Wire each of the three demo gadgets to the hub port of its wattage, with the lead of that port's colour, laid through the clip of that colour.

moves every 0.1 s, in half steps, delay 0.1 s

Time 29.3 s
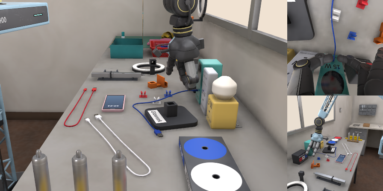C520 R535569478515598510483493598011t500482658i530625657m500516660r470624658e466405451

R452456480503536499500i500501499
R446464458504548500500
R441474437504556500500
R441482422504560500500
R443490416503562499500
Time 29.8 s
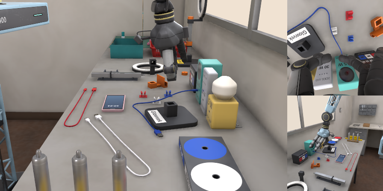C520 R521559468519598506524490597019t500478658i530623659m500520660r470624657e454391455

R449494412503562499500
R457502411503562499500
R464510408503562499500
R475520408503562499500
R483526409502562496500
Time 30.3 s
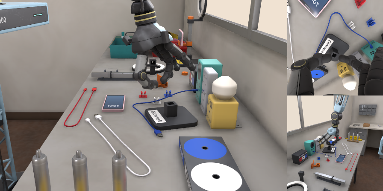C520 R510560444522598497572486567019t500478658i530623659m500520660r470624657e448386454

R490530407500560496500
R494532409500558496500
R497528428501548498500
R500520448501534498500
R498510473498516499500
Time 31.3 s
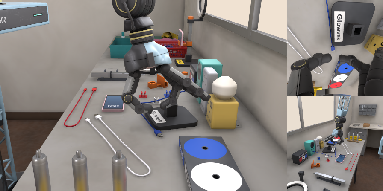C520 R508568420520597487596483520019t500478658i530623659m500520660r470624657e455393451

R506552481525502512500
R506550485524500510500m500501500
R506540492517500505500
R500530496
R490520498500504500500
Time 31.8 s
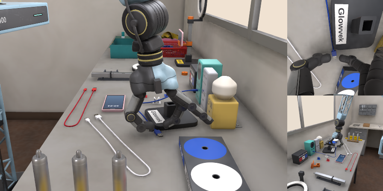C520 R509580417512599504598487516022t500477658i530623659m500521660r470624657e455405430

R482512497496508498500
R474506494496512498500
R471502492496512500500
R471500492494512500500
R469500496494514500500
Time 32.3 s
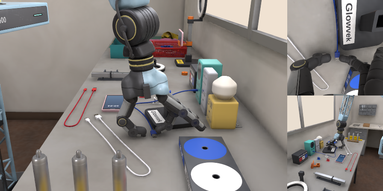C520 R503582415513599500599487508022t500476658i530623659m500521660r470624657e456405430

R470498494494514500500
R472500495496512500500
R484500498
hold
hold
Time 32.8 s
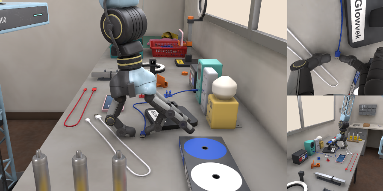C520 R497582414513599495599487499022t500476658i530623659m500522660r470624657e456403433

hold
R497500507498502499500
R495500513497504501500
R488500514497508501500
R482500508495512502500
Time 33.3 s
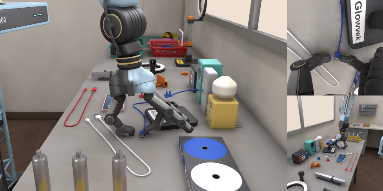C520 R496582416513599494599487497022t500476658i530623659m500522660r470624657e457403436

R477500504493514501500
R481500503493512501500
R488500502
hold
hold
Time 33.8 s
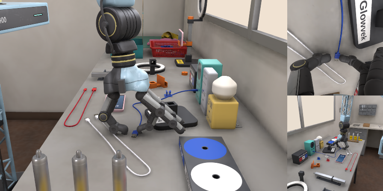C520 R492582417511599489599488489022t500476658i530623659m500522660r470624657e461402444

hold
R506498507497508501500t500502500m500498500
R514496512496514500500i500501499m500498499r500499501
R517494522493516501500t500503499i500498502m500495498r500494505
R512496524493516501500t500502500i500502498m500498500r500501500
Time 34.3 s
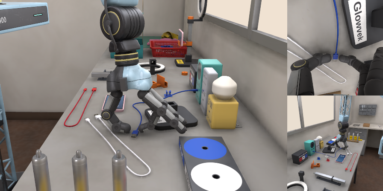C520 R494582418510599486598488483019t500478658i530623659m500520660r470624658e463402449

R506498522493514501500t500504501m500496501
R504500517493512501500m500497501
R503502510t500504500m500496500
Rt500504500m500496500
Rt500500499m500499500
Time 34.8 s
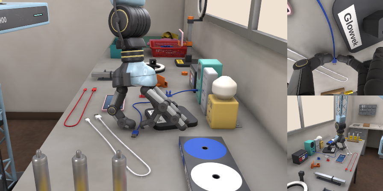C520 R495582422507598480596488474010t500482658i530622659m500515660r470624657e468404464

R500502500t500501499i500501499m500497499r500497503
R499506502t500501500i500503497m500499500r500501500
R500510500t500500499
Rt500502499i500501499m500497499r500498502
Rt500502501i500503497m500499501r500499500
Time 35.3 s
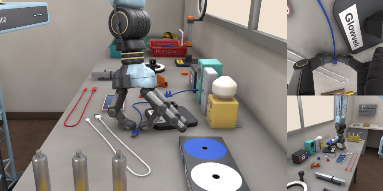C520 R495583422507598480596488474005t500484657i530621660m500512660r470624658e469405464

Rt500501500i500502498m500498499
Rt500502500i500499501m500496498r500497502
Rt500500501i500505496m500501500r500503497
R498502495t500500502i500505496r500506495
R497502492r500508493
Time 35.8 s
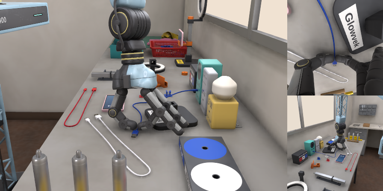C520 R495583422507598480596488474001t500486656i530621660m500510659r470617663e469405464

R497502492r500508493
Rt500499503r500504496
Rt500498503
Rr500501499
Rt500500502m500499501
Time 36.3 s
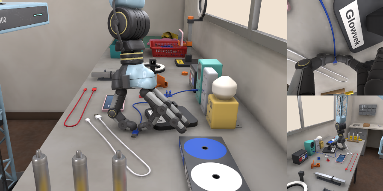C520 R495583421507598480596488474002t500487657i530625657m500512660r470625656e469405463

Rt500504501m500496501
Rm500495500
Rt500499500m500499499r500499501
Rt500500499i500497502m500496497r500496503
Rt500501498i500493506m500495496r500493506
Rt500502499i500493506r500493506
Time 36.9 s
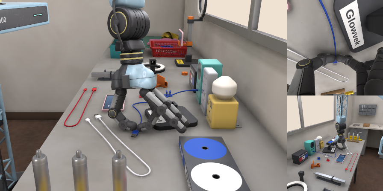C520 R495583421507598480596488474000t500488657i530624658m500511660r470624657e469405463

R500500500i500492506r500492506
R500488500i500492506r500492506
R500474500i500492506m500496498r500492506
R500464500t500501500i500492505m500497499r500492505
R500462500i500495503m500498499r500495503
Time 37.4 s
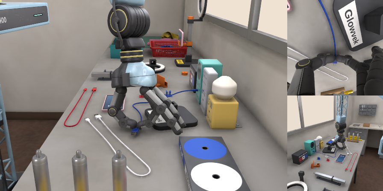C520 R495580421507598480596488474000t500488657i530612667m500510660r470613667e467403464

R501474498i500499500r500499501
Rr500501499
Rr500501499
hold
R502498501
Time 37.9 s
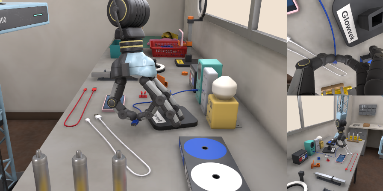C520 R495575421507598480596488474000t500488658i530609669m500510660r470608669e464399466

R505490504500488500500
R510482508500472500500
R512470513500456500500t500502499i500501499r500501499
R515462517500444500500
R518458520501438498500i500501500r500501500
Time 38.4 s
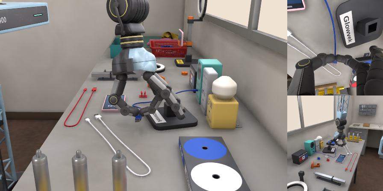C520 R497572423510598482599488492000t500488658i530609668m500510660r470609669e461395464

R520462521501436498500i500499501m500497499r500499501
R521468522501436498500i500496503r500496503
R524472527503436499500t500503498i500494504m500496498r500495503
R523478529503436499500i500494504r500494503
R523482529503434499500i500495503r500495503
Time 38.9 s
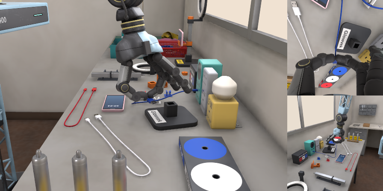C520 R502562429520598491587487548000t500488658i530607670m500510660r470607670e449387452

R524488531503434499500r500495502
R524490531503436499500r500497502e474510437
R524492531503436499500e477514439
R525492534503436499500i500498501r500499501e479520431
R523494533503436499500e480526427
